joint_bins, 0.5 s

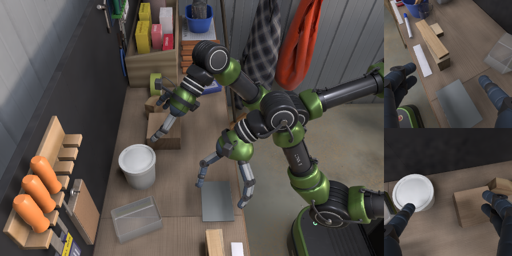R joints -8 65 74 26 -95 103, 831 -101 178, 59 -16 -79, -14 -99 9, 108, tips 0 -63 146, 12 62 147, -12 62 147. L joints -24 48 103 -25 -103 137, 672 116 146, 30 60 -74, 84 -53 -9, 100, tips 0 59 145, 12 -58 147, -12 -58 147. Torso joints 351. Camera 747 500 779, -1 -69 -73, -100 2 -1

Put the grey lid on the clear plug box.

164 101 189 153 101 119 221 128 128 128 128 128 128 128 128 128 113 123 92 90 143 180 203 128 128 128 128 128 128 128 128 128 128
